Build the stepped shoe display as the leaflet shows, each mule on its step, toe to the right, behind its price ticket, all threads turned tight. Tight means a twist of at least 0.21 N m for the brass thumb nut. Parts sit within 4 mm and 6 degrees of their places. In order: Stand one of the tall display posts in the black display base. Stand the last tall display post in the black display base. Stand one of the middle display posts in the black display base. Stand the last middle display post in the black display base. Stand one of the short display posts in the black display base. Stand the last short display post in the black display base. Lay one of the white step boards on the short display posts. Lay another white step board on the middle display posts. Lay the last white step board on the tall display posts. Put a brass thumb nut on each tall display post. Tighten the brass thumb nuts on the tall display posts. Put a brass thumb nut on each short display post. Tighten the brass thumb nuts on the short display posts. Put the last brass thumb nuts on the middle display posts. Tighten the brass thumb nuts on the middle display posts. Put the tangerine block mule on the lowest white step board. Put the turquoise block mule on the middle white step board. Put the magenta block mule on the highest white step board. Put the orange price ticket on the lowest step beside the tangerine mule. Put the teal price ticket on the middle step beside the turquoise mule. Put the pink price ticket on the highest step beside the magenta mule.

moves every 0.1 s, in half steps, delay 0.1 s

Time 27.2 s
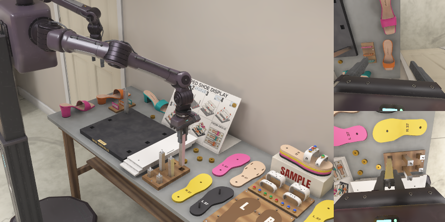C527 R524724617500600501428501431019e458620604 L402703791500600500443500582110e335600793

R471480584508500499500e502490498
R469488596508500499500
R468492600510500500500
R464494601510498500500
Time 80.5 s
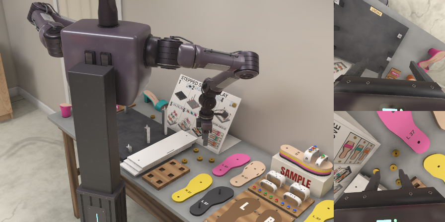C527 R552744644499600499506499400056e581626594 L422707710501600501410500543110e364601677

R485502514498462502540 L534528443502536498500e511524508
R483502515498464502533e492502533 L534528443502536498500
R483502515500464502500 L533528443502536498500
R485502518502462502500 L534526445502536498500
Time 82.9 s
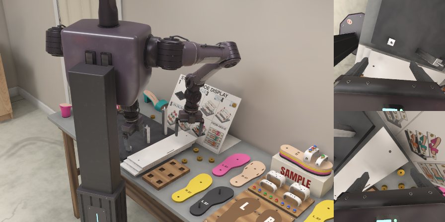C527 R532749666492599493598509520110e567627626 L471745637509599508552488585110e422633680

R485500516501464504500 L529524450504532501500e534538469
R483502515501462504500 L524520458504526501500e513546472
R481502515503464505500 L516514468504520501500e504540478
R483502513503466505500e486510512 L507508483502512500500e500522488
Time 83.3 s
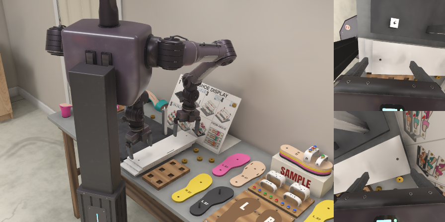C527 R529750669491599491587512547110e563626631 L477750627510599509569487571110e431641673

R485500514501468504500e486512510
R486500510501472504500
R490500508502478502500
R495500505
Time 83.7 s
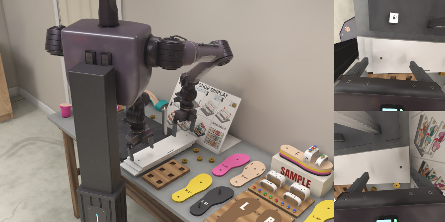C527 R527750672490599490574514566110e560628633 L478751626510599509572487568110e431644672

R496498499500498500500
hold
hold
R500512500 L502512500e488516498
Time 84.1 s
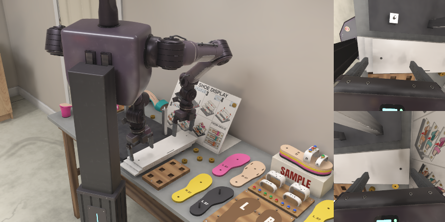C527 R526750672490599490572514568110e560628634 L478751626510599509572487568110e431644672

R502526502 L502526502500500498500e479530492
R502530502500498500500 L500530502
R502524502 L502524502
R499514496 L504514503
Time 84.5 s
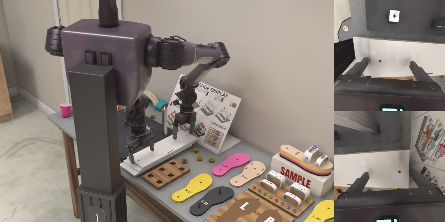C527 R527756673490599490572514568110e557631635 L478756627510599509572486568110e428649670

R495504493 L504504503
R491498492 L506500503
R491494494 L505494505
R491472494 L503472505
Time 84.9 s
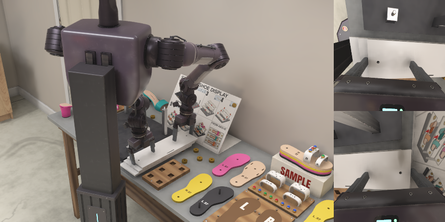C527 R527757672490599491572514568110e557632635 L479757627510599509572487568110e429649670

R490448490500502500500 L497448504
R481440480500508500500 L481442505502506498500
R471448468498514502500 L460448505502516498500
R461462457498522502500 L442460508502522498500
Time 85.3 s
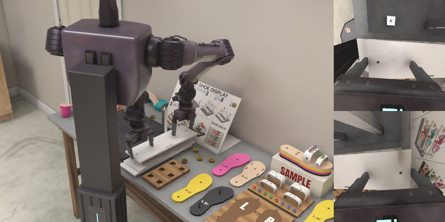C527 R525747671491599492575512565110e561627632 L476748628510599508575487565110e427646673

R452474451498528502500 L429474512502526498500e455456539
R448486448498530502500 L424486517501530496500e439460532
R446492450497530504500 L424490519501532496500e414472529
R442492449497532504500 L425492523502532498500e395484522
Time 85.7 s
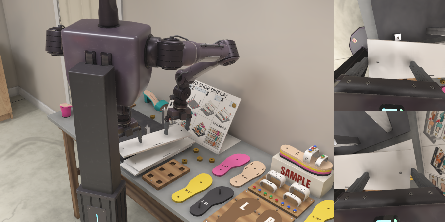C527 R517743661489599494587512548110e566625627 L460743630512599506587487548110e416638680

R440492451500532502500 L426492527502532498500e388482513
R438494450500532502500 L428492530502532498500e379476507
R435492454499534504500 L431492534501532496500e377470494
R432492459499534504500 L433492537501534496500e379464485
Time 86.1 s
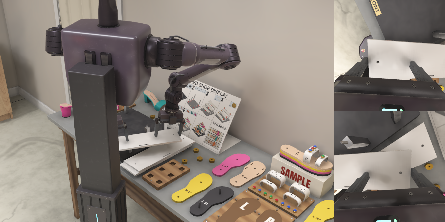C527 R506742652488599497596512525110e568629624 L443742635512599503596487525110e393634682

R432492461500532502500 L436492539501534496500e383464473
R429492465500532502500 L440492542500532498500e387468464
R429492467499534504500 L443492547500532498500e395474453
R426492471499534504500 L447492549501534496500e406474449
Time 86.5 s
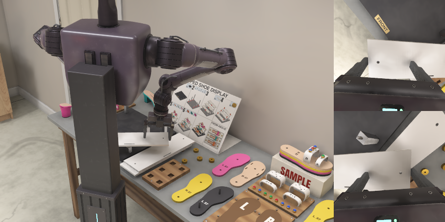C527 R493741644488599500599512500110e565634625 L428741644513599499599487501110e367627677

R423492474500534502500 L450492550501534496500e420480447
R423492478502534502500 L454490553501534496500e436486448
R422490484501534504500 L456490555500534498500e447488454
R421490488501534504500 L460492556500534498500e458494460
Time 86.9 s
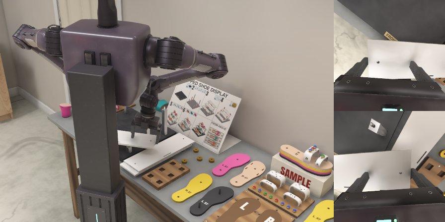C527 R478740639488599503596512475110e557641630 L415740656513599496596487475110e350623665

R420492492501532504500 L462492556500534498500
R419492496501532504500 L465492559500532498500
R419490500502534502500 L469492561500532498500
R418492504502534502500e420528524 L471492560498532498500e498494498
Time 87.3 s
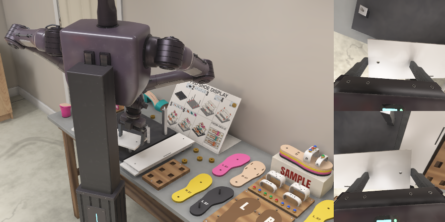C527 R462739637489599506587513452110e545649635 L406739669511599493587487452110e344621659

R419494508502532502500 L473492558498532498500e502500502
R427502511502528502500 L476504553498530498500
R437514511502524502500 L484516546498526498500
R458528509502516502500 L491528527500516498500
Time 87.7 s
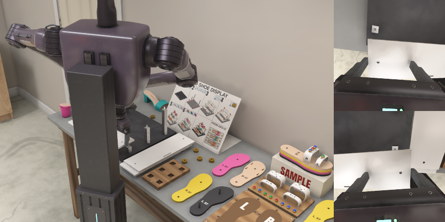C527 R447740638491599508574512434110e528656638 L399740683510599490574486434110e344620660

R479534506502510502500 L500534510500508500500
R491522503 L504522499
hold
hold
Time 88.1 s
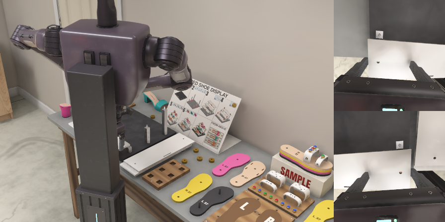C527 R443746639491599509570512429110e522659637 L397746686509599490570486430110e348623664

L503498492
R499496504 L507498497
R515498519 L522498512
R533498534 L542500528
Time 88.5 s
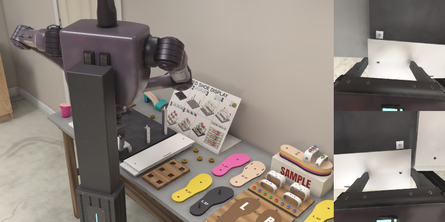C527 R443746640491599509570513429110e522659637 L398746687509599490570486430110e348623664

R547498547 L554500538
R548500549 L556500540
R534500537 L542500528
R519500522 L525500510
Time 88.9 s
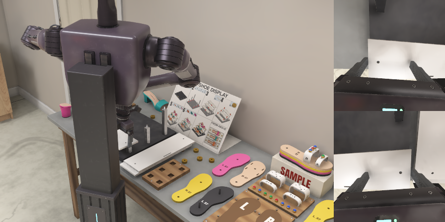C527 R453747649491599509570513429110e530656637 L408747696509599490570486430110e356625670

R506502509 L512504500
R499506504 L507508495
R498508502 L505510493
R498508502 L507508495
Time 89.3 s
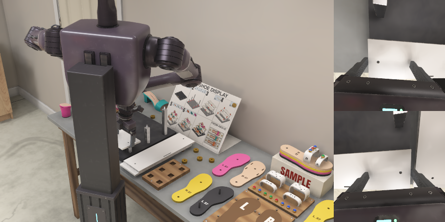C527 R454748651491599509570513429110e532655637 L409748698509599490570486430110e359627672

R498504502 L507504495
hold
hold
hold
R496504499 L505506493
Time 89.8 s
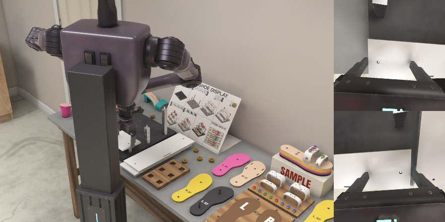C527 R455750651491599509570513429110e532655637 L409750698509599490570486430110e360628673

R498512500 L505514495
R503508496 L500510498
R510498492 L495496503
R512478492502498500500 L498476502500498500500
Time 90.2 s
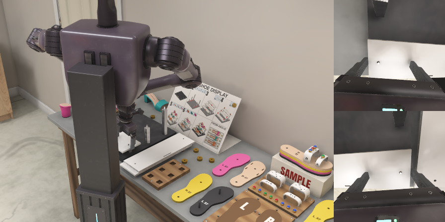C527 R455751651491599509569513429110e532656636 L409752698509599490570486430110e361629673

R513460498502494500500 L506458491500494500500
R526464505500482500500 L524460470500484500500
R543478508500472498500 L541472450502474502500e492492497
R553486509500468498500 L549486440501468504500
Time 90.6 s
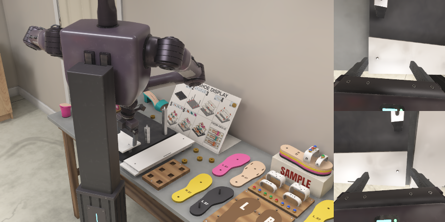C527 R458745651490599509574514434110e536653637 L411745696510599490574486434110e358626671

R555486512502466500500 L554496438502466502500
R554486514502464500500e540458501 L554502436500464502500
R554486514502464498500 L552500438500464502500
R552484513502466498500 L552500438502464502500
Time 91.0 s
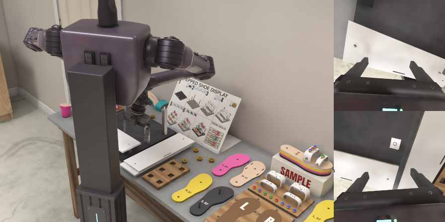C527 R470742654488599508589514456110e546645637 L422744683510599494589488455110e359628671

R553486511502466500500 L552502436502464500500
R555486512502466500500 L552502436500466500500
R557486512502464498500 L552500438500466500500
R554486514502464500500 L554500438500464500500e541530509
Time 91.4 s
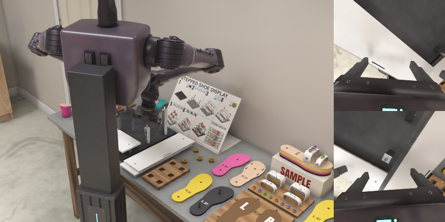C527 R481739657487599506597514481110e555637635 L433744670510599497597489481110e363634672

R552486513502466500500 L554502438502464500500
R553490511502466500500 L552502438502466500500
R553494511502464500500 L550502438500464500500
R553508511504464501500 L550502438500464500500
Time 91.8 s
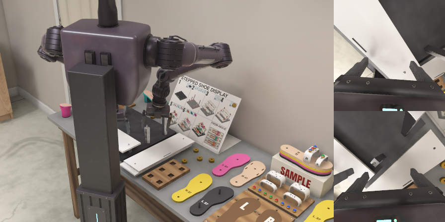C527 R493737661486599504599514508110e562630631 L445745657510599501599490507110e372642674

R552522513504466501500 L552502438502464498500
R554530514504466501500 L552504438500464498500
R552530513504466501500 L551508440500466498500
R553532511504464501500 L549516440500466498500
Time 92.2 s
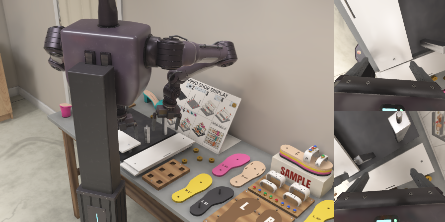C527 R505741664484599502593514534110e565627628 L457746643510599504593489534110e384653671

R552532513504464501500 L550520438500464498500e561548468
R550530513504466503500e498510498 L547522439502464498500e559546464
R547530512504468503500e499516496 L547522443503468496500
R539526509504474501500 L537516454501474496500
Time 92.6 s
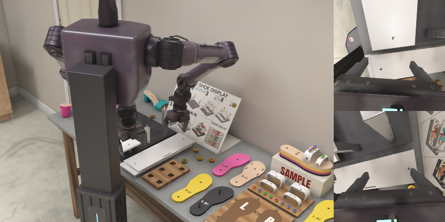C527 R517748667482598500580514558110e566628627 L468750630510599508581487557110e397664664

R526516505502482500500 L524510468500482498500
R510506502502490500500 L511506484500490498500
R500502500 L501502494
hold
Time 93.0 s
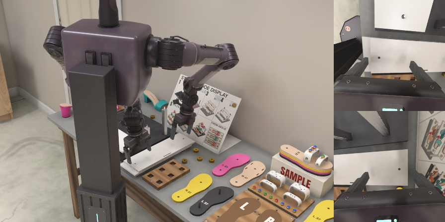C527 R523752669481598499570514570110e565629627 L475753623510599510571486569110e403670658

R498498500
hold
hold
R498512500 L498512498
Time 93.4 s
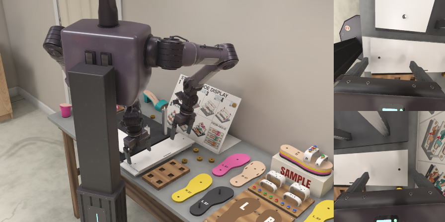C527 R523753669481598500570514570110e565629627 L475753623511599510571486569110e403670658

R498524500498500498500 L496526497500502502500
R498528500 L496530499
R498524500 L496524499
R495514495 L500514502
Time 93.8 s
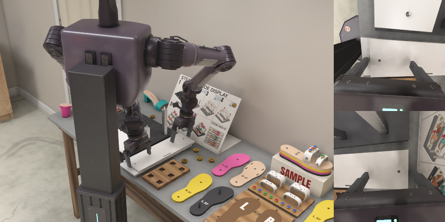C527 R524758670482598499570514570110e563632628 L475758623510599510572487568110e404670658

R491504492 L504504503
R491498492 L506498503
R493492493 L503494505
R491468494 L503470505
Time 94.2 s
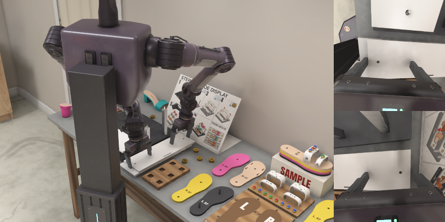C527 R523759669483598499571513569110e563634628 L475759624509599509572487568110e405670658

R491444494 L501442506
R489428494498506502500 L492426513502504498500e488492510
R485422491498512502500 L480420521502510498500e482484521
R483420493498514502500 L472420532502516498500e485468538
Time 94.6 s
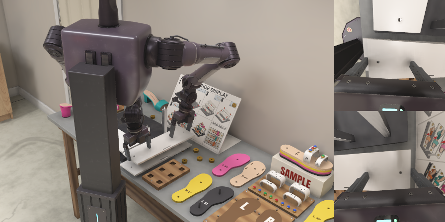C527 R522747669483599500573513567110e567627626 L474747625510599508574487566110e403670658

R481422493498516502500 L467422537502518498500e491444561
R479430494498520502500 L462430542502520498500e487424573
R475442492497524504500 L457440547502524498500e473414570
R469462490497528504500 L450460554502528498500e448408562
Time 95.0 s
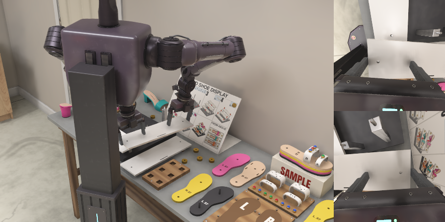C527 R520731669483599503582512556110e571620622 L466732632511599507583487555110e400659669

R466480488500530502500 L444478561502532498500e419418543
R460490487500534502500 L441488569500536498500
R456494486497536504500 L442492573501536496500e387452494
R454496486497536504500 L444496575503536496500e393458483
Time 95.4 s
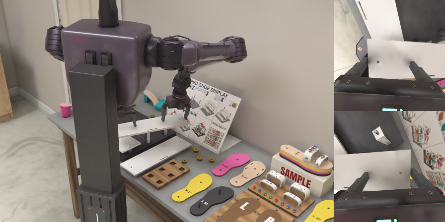C527 R514728667484599507593512534110e573620620 L453728646511599503594488532110e384642678

R450498487500538502500 L448496576503538496500
R448498487500538502500 L452496577503538496500
R446498486499536504500 L454496577501538496500
R441496488499536504500 L458496576500538498500
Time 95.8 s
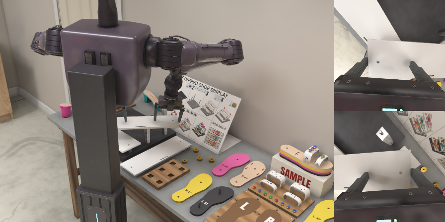C527 R505728665487599511599512506110e571623622 L440728662513599500599487505110e364633673

R439496487502538502500 L462496575500538498500
R435496488502538502500 L465496573501538496500
R433496490502538502500e460522540 L467494573501538496500
R430496492502538502500e452522544 L469494570500538498500
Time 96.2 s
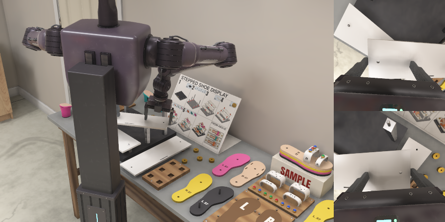C527 R493728662491599514597512477110e565628628 L430729678512599496596487476110e356627670

R428496491502536502500 L474496568500538498500
R426498493501536504500 L478496567501538496500
R423496497501538504500 L478496565500538498500
R423496499502538502500 L481498560500538498500
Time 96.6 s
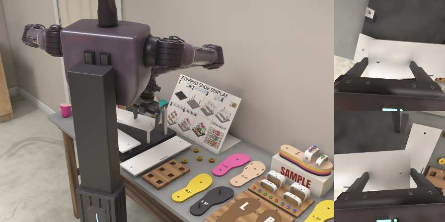C527 R479728661495598516586513451110e554634636 L423728694511599493586487450110e356623671

R425498499502536502500 L484500554500536498500e529488521
R439506499502528502500 L490506543500528498500
R457512501502518502500 L497510528500520498500
R478508500502510502500 L503508509
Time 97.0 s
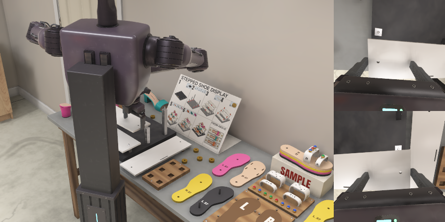C527 R465729660499599517573513432110e539640643 L419730706510599491572487431110e361621674

L505500497500504500500
L505496493
hold
hold
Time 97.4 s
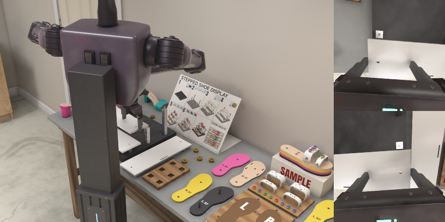C527 R464730660499599517570513430110e536642644 L419731707509599491569487429110e362622675

R513498517 L519498509
R529498532 L535500522
R541498542 L547500533
R543498544502498500500 L549500533498498500500
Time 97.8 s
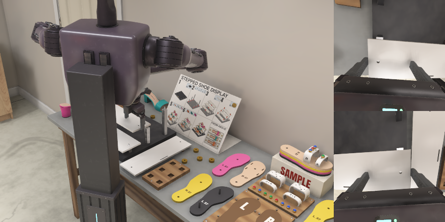C527 R468731664499599517571513430110e538641643 L422731711509599491569487429110e366622677

R538498537 L544498528
R527498529 L535498520
R515500519 L522500512
R504502511 L512502502
